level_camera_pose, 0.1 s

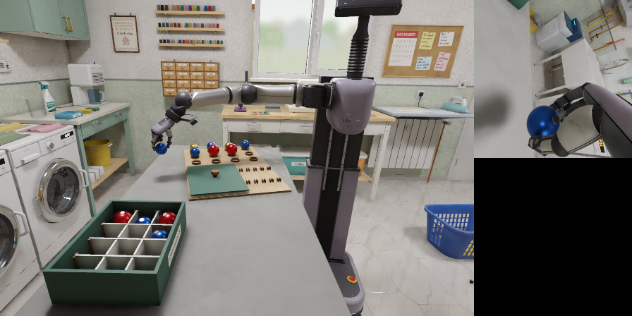R -293 312 983, -14 98 15, -75 0 -66, 28, tips 13 11 105, 13 67 106, 5 36 57, -8 35 51. Base. Camera 1315, 1 34 94, 100 -2 0
R427578496486598515425500434028t500500500i500500500m500500500r500500500 B500500500

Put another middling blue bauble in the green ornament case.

R427578496486598515425500434013t500504500i500495499 B563509501
